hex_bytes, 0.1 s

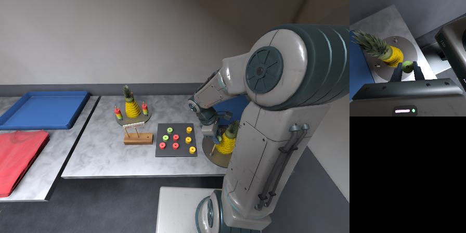R 200 550 353, 47 86 -19, -38 0 -93, 28. Base. Camera 716, 0 75 67, 100 0 0

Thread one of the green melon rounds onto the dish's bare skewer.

7DE802834800800800CD5800800800
